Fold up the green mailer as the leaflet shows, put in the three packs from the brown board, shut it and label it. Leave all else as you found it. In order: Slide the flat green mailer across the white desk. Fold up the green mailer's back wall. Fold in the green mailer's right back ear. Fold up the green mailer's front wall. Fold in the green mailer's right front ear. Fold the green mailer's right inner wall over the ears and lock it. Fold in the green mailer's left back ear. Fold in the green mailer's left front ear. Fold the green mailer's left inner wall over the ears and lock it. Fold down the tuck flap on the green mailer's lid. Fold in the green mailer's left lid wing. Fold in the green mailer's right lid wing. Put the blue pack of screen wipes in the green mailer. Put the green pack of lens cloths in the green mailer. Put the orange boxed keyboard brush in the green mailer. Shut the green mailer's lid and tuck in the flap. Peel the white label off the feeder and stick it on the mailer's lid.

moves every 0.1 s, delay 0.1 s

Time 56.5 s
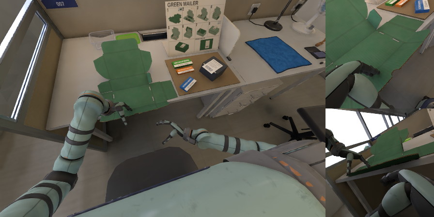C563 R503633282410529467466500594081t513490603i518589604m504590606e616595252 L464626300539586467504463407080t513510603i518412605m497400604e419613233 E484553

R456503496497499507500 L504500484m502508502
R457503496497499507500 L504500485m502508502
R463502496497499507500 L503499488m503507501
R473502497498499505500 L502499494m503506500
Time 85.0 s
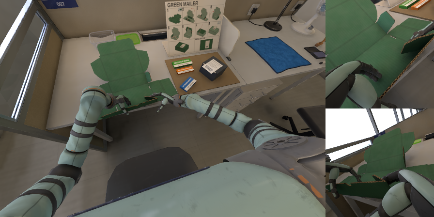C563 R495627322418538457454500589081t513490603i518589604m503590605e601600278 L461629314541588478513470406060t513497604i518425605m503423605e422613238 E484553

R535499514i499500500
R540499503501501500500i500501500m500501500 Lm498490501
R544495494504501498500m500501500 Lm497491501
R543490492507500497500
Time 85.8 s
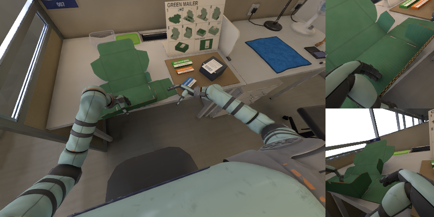C563 R519623337423553464452491587081t513490603i518588605m503590606e609593277 L461629314541588477513470406056t513494605i518428605m504423604e422613238 E484553

R472496561509499490500 Lt500491500i500506500
R472496560509499490500 Lt500493500i500505500m499506501
R473497557508499492500 Lt500497500m499506501
R474501555507500493500 Lt500499500i500501500
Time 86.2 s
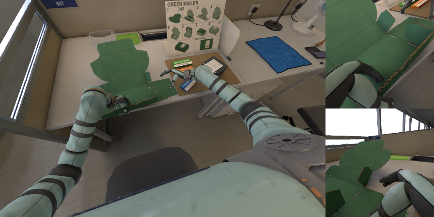C563 R509623360431564468449487585081t513490603i518588605m503590605e596591293 L461630313541588477513469406042t513487605i518435605m504428604e422613237 E484553

R477505552505501495500 Lt499501500i500499500m500501501
R480508546 Lt499502500
R484508534 Lt499502500i500498500
R488505521
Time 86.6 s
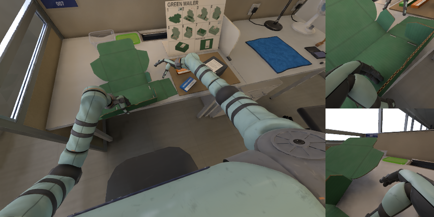C563 R499626383434569471448485584081t513490603i518588605m503590605e565585310 L461630313541588476513468406043t513489605i518434605m504432605e422613237 E484553

R494502510 Lt500501500m499498501
R498500502
hold
Lt499500500i500499500
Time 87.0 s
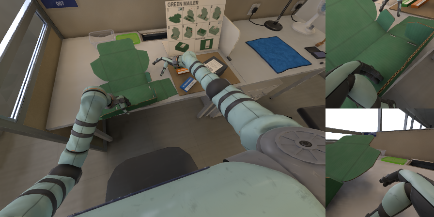C563 R498627386434569471448485584081t513490603i518588605m503590605e559582312 L461630313541588476513468406045t514491604i518433605m504431604e422613237 E484553

hold
hold
R500498497
hold
hold
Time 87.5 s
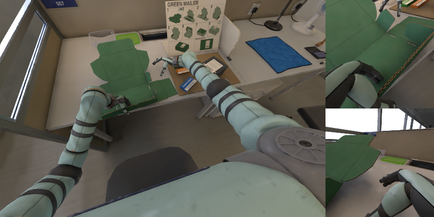C563 R498627386434570472448485584081t513490603i518588605m503590605e560582312 L461630313541588476513468406046t513491604i518433605m504431604e422613237 E484553

hold
R500505499
R500512499
R500511498
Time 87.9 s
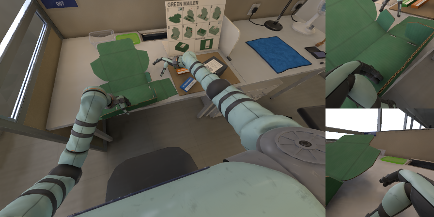C563 R498628386434569472448485584081t513490603i518588605m503590605e559582312 L461630313541588476513468406046t513491604i518433605m504431604e422613237 E484553

R501507496
R503503494
R504500489
R502499489 L498503498499501500500
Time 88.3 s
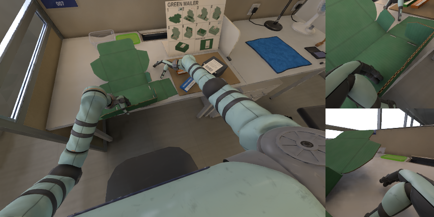C563 R499632385434569472448485584081t515490603i518588605m503590605e557582312 L461630313541588476513468406047t513491604i518433605m504431604e422613237 E484553

R500499491500501500500 L495503497499502500500
R500499492500502500500t497499500 L493503496499503499500
R502499491500503500500 L493502496499503499500
R504499490501504500500 L493502497499504500500
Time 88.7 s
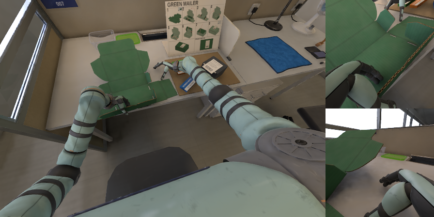C563 R499632382434570473450486585081t514490603i518588605m503590605e564587309 L460630313540588475511469406046t513492604i518433605m504432604e421613237 E484553

R506499488501505501500t497499500e524508489 L493502497499505500500
R508500487500506501500 L492502497499506500500
R508500486500506500500 L493502497499506500500
R508500486500506500500t496497499 L494502497499506500500
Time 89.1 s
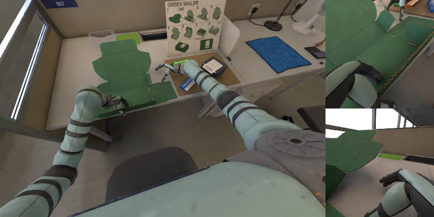C563 R502632378432570478456485589081t514491604i518588605m503590605e575591304 L457630312538588472504468405046t513492604i518433605m504432604e418612237 E484553

R508500486500506501500 L494502498499506499500
R508500487500505500500t495497499 L494502498499506500500
R508500487500505500500t496497499 L495502498499506500500
R506500488501504501500t495497499 L496502498499505500500
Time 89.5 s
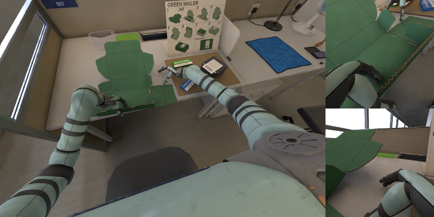C563 R506632373430570484465486592081t514490604i518588605m503590605e585591300 L455630311536588469496468405046t513492604i518433605m504433604e416611237 E484553

R504500489501503501500 L497502498499504500500
R503500492500502500500
R501500494500501500500 L498502499
Rt496496498 L498502499499501500500
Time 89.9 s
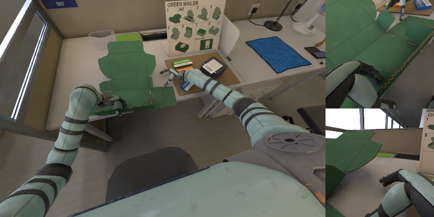C563 R508632370429569488470485594081t513491604i518588605m503590605e591591297 L454630311534588467490468406046t513492604i518433605m504433604e415610238 E484553

R500499498t496496498
R499489500t496496498
R499479500t496496498
R500478491t500499500
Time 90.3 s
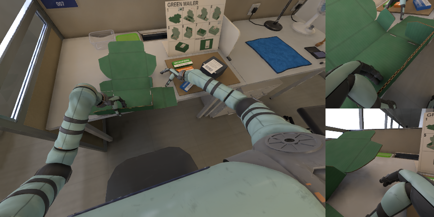C563 R508630370429569488470485594081t510488602i518588605m503590605e592590297 L454630311534588466490468406046t513492604i518433605m504434604e415610238 E484553

R502483478t502502502
R505488463t503503502
R507491452t503502501
R507493445498500502500
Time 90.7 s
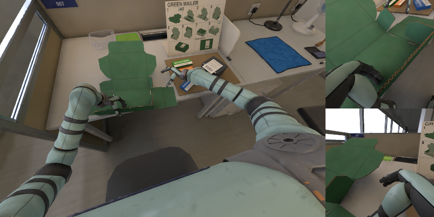C563 R510623361429570489470485594081t511489603i518588605m503590605e601585294 L454630311534588466490468406046t513492604i518433605m504434604e415610238 E484553

R508495442496501504500
R511499442491502509500
R514502442487503514500
R515505443484504517500
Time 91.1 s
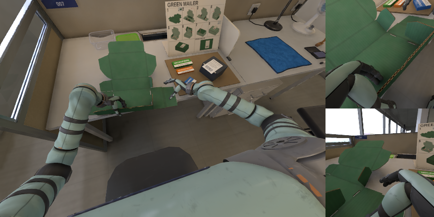C563 R514621337424564486474489596081t513489603i518588605m503590605e612589277 L454630311534588466490468406046t513492604i518433605m504434604e415610238 E484553

R515506443482504518500
R513505448483503518500
R511505454485503516500
R510504466489503511500
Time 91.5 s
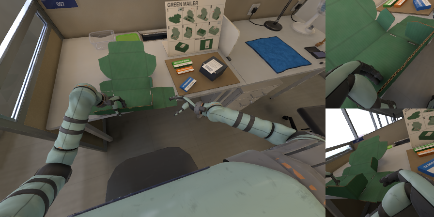C563 R521623313410538479480507598081t513489603i518588605m503590605e623582262 L453630311534588466490468406046t513492604i518433605m504433604e414610238 E484553

R506502477493502507500
R502500488496501504500
hold
hold
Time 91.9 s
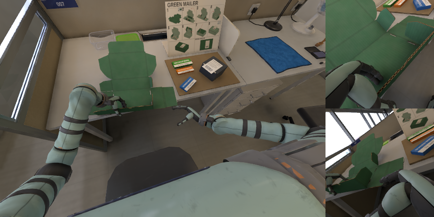C563 R524624303405524479482517597081t513489603i518588605m503590605e627574264 L453630311534588466490468406046t513492604i518433605m504434604e415610238 E484553

hold
hold
hold
R498499500
R498499501
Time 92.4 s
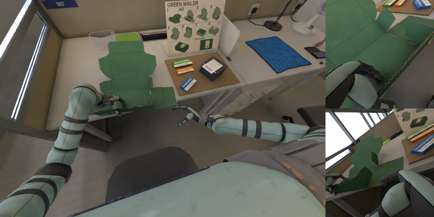C563 R524624303405524478482517597081t513489603i518588605m503590605e627574264 L453630311534588466490468406046t513492604i518433605m504434604e415610238 E484553

hold
hold
R499499499
R499501499499500500500
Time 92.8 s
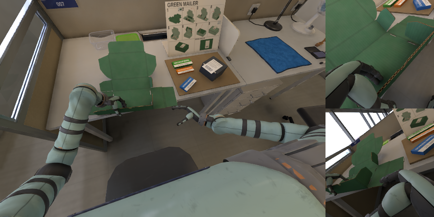C563 R524624303405524478482517597081t513489603i518588605m503590605e626574264 L453630311534588466490468406046t513492604i518433605m504434604e415610238 E484553

R502513500493503503500 L499504498
R504524503487506506500 L499507498
R504527507485507506500
R502524512487506505500
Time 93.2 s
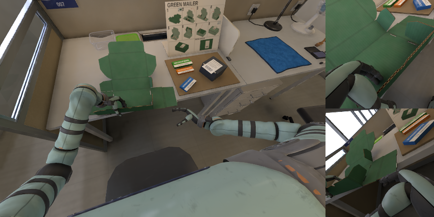C563 R525633305403514482487531594081t513489603i518588605m503590605e624577269 L453631311533588467490468406046t513492604i518433605m504434603e415610238 E484553

R499514520492504503500
R497504526
R496498524501500499500
R496494517502500499500
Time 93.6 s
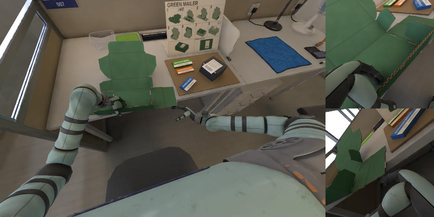C563 R524637314402510484489537592081t513489603i518588605m503590605e620579274 L453631311533588467490468406046t513492604i518433605m504435603e415610238 E484553

R497484508505500500500
R497474502510499501500
R495472502517498502500
R491474505523498504500
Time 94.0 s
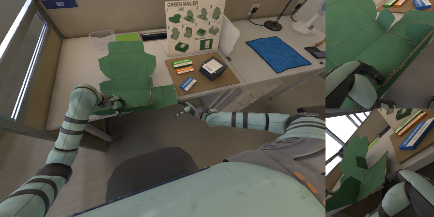C563 R523628317402511484487522597081t513489603i517588605m503590605e621577275 L453631311533588467490469406046t513492604i518433605m504435603e415610238 E484553

R488479514525497504500
R487484524523496504500
R486489534515496503500i501502499
R486492541505497501500
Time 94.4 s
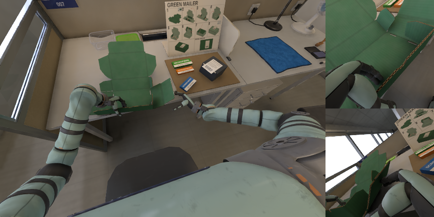C563 R518621327402510482481490598081t513489603i517588605m503590605e615580281 L453631311533588467490469406046t513492604i518433605m504435603e415610238 E484553

R485494545496496499500i501503499
R483496545490495497500
R480498543482494495500i502505498
R478500540474494493500
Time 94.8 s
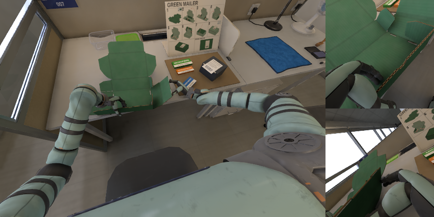C563 R511620344404510474474501597081t513489603i517589604m503590605e608577294 L453631311533588467490468406046t513492604i518433605m504435603e415610238 E484553

R476502535471493491500i501501500
R474503529472492489500i499500500
R472503522474492488500
R470503514476493488500t502502501
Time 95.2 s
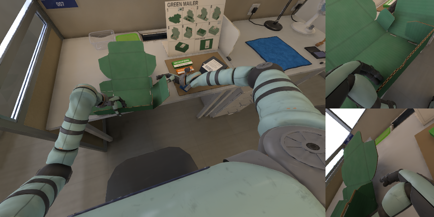C563 R501622358409508459466543584081t512488603i518590604m503590605e589563313 L453631311533588467490468406046t513492604i518433605m504435603e415610237 E484553

R469501505485495491500
R471498497494498495500
R480497489499502499500t502503501
R490496483502504502500
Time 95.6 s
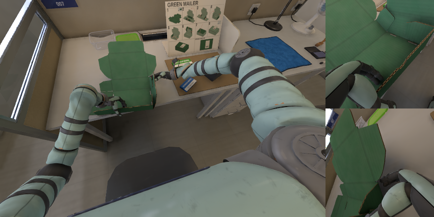C563 R489622358412508452467561572081t513489603i518589604m503590605e572557321 L454631311533588467490469406046t513492604i518433605m504435603e415610237 E484553

R496494479503504503500
R498493477504504504500
R496494478503506503500
R492494480503508503500t499500500i500498501
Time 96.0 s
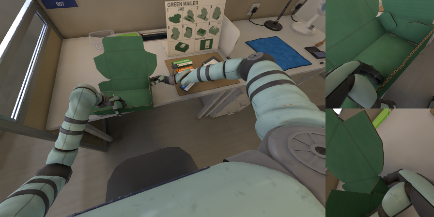C563 R488620350409506460470556577081t514491604i518591604m503590605e583560317 L453631311533588467490468406046t513492604i518433605m504435603e415610237 E484553

R485496482506510502500 L499505498
R481498486510511500500i500497501
R484502490513508498500t498501500
R489505493514504497500i500497501m500499500
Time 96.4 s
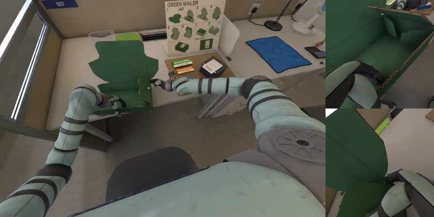C563 R483619345404509472480547586081t516488603i518590604m503590605e589574309 L453631311533588467490468406046t513493604i518433605m504436603e414610237 E484553

R492504496509502499500t495502500i500497501
Rt495503500
R497501498501501500500t494503500
hold
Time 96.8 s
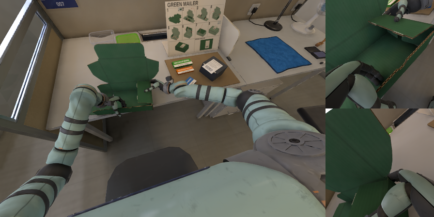C563 R481621344404514476482538591081t515489603i518589604m503590605e590585302 L453631311533588467490468406045t513493604i518433605m504436603e415610237 E484553

Rt495502500
Rt495503500
hold
Rt496504501
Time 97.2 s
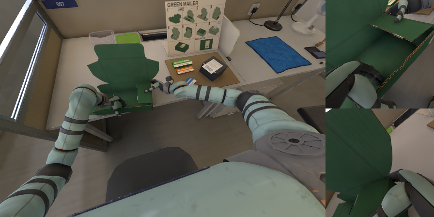C563 R481621344404514476483537591081t513491603i518589604m503590605e590585302 L453631311533588467490468406045t513493604i518433605m504436603e415610238 E484553

Rt496504501
Rt497505501
Rt497506501i500497500
hold
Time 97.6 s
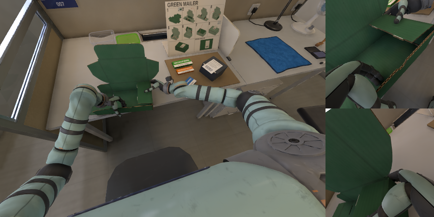C563 R481621344404514476483537591081t512491603i518589604m503590605e590585302 L453631311533588467490468406045t513493604i518433605m504436603e415610238 E484553

Rt498504500
Rt498502500i499497501
Ri499494502
Rt498502500i499493502
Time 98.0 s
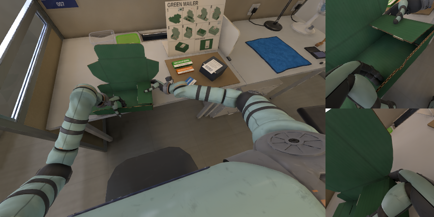C563 R481621344404514476483537591081t513493603i518586604m503590605e590586302 L453631311533588467490468406045t513493604i518433605m504436603e415610238 E484553

hold
Ri500495501
hold
hold
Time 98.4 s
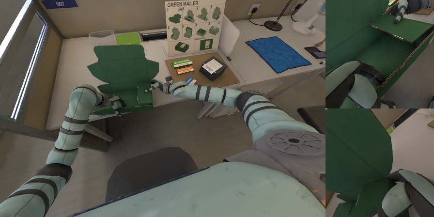C563 R481621344404514476483537591080t513493603i517581606m503590605e590585302 L453631311533588467490468406045t513493604i518433605m504436603e415610238 E484553

Ri500497501
hold
Ri500497501
hold
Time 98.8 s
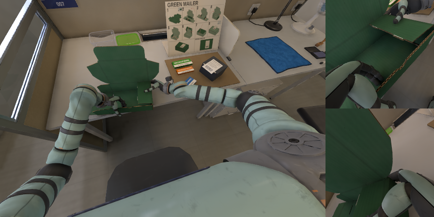C563 R481621344404514476483537591079t513493603i517580606m503590605e590585302 L453631311533588467490468406045t513493604i518433605m504436603e415610238 E484553

hold
Ri500498500
hold
Ri500499500
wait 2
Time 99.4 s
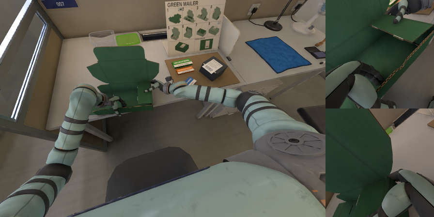C563 R481621344404514476483537591079t513493603i517579606m503590605e590586302 L453631311533588467490468406045t513493604i518433605m504436603e415610238 E484553

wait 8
Ri500499500
hold
hold
Ri500501500
Rt498502500i500500501
Ri500499500
R499499499501503497500t499511503i500499501m500496500
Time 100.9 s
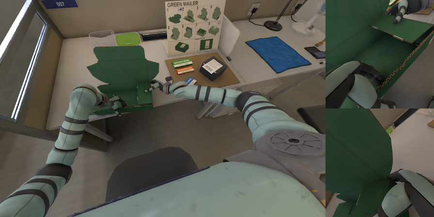C563 R481621344404514476483537591079t513493603i518581606m503590605e590586302 L453631311533588467490468406045t513493604i518433605m504436603e415610238 E484553

R502498498502510490500t499511502i500503499m500495500
R506496499503516482500t499509501m500495500
R509494502504521477500t499504500i500503499m500495500
R508493503504523474500t499503500i500504499m500495500
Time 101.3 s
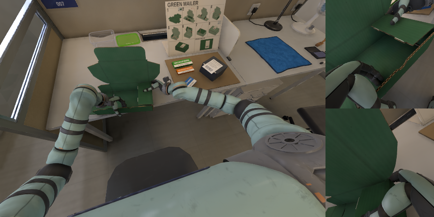C563 R483620344405528488500537593071t514500605i518583606m503585605e590593295 L454631311534588467490468406045t513493604i518433605m504437603e415610237 E484553

R506492503504524473500t498505500m500495500e468517499
R504492503505523474500m500495500e460517500
R501492501505520478500m500495500e452523490
R500494497503515482500t498505500m500495500e453524482
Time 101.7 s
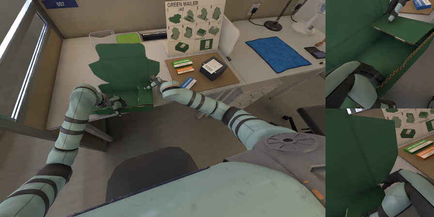C563 R487619347424562520542523588069t515502605i517587605m503579605e578602292 L454631311534588467490468406044t513492604i518433605m504437603e415610238 E484553

R499498494502510488500t498505500m500495500e465518483
R498500493501506493500t498505500m500495500e479511488
R497502493t498505500m500495500
R497503494t498504500m500495500
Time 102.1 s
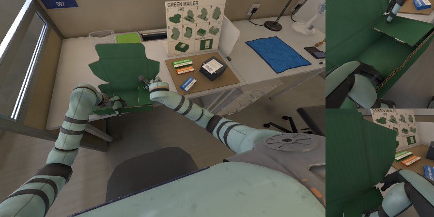C563 R488617345441573533559511580061t515506605i517588605m503573605e564610285 L454631311534588467490468406044t513492604i518433605m504437603e415610238 E484553

R498504494t497504500m500495500
R498505496501502499500t497503500m500495500
R498508500501507497500t497503500m500499500e485507489
R498512503501510495500e476509485
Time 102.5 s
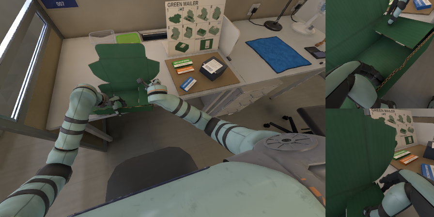C563 R487619343442574535560510579054t516511605i518588605m503568605e563611283 L454631311534588467490468406044t513492604i518433605m504437603e415610238 E484553

R498514502501512494500m500502500
R498514501502513494500m500501500
R498513501502513494500t497503500
R498511501501512494500t498509499i500493502m500496499
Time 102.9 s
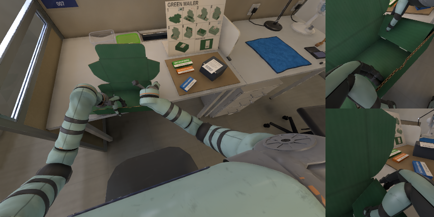C563 R487625345456577546575503566054t516512605i518587605m503568605e550614277 L454631311534588467490468406044t513492604i518433605m504437603e415610238 E484553

R498509501500512494500t499523495i500483503m500491498
R499506502501512494500t501534489i499475503m500487497
R499503502501512494500i499479501e479495500
R500500501501510495500t501523490i500483498m500489498 L500504498499500500500
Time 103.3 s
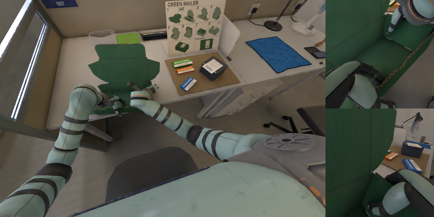C563 R487628345470580553585496553027t515527602i517572608m503561604e543613275 L454631311534588467490468406044t513492604i518433605m504437603e415610238 E484553

R502499501501507495500t501519492i500488496m500488497e490495504
R503499500502505495500t502527488i500481492m501478495
R503499500503504495500t502528487
R504500499503504496500t502530486i500485495
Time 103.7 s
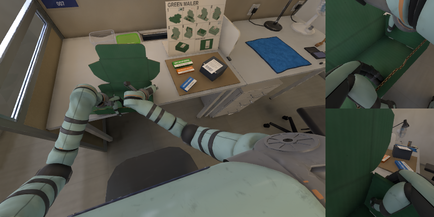C563 R487628345483580557590489543017t515530602i517562606m503557605e537611275 L454631311534588467489469406044t513492604i518433605m504436603e415610238 E484553

R503501500502503496500t501531484i500488497
R503501500502503496500i501490498
R503500500503504496500t501527485m500482491
R501499500502503496500t501522488i500489497m500481491
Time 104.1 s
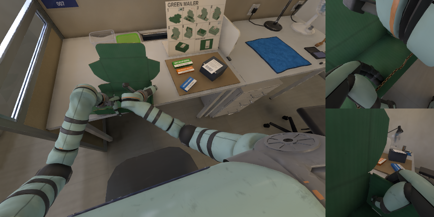C563 R488628345491579561591481537003t515539600i517557604m505552606e535611275 L454631311534588467489469406044t513492604i518433605m504437603e415610238 E484553

R501499500501502498500
Rt501523487
hold
hold
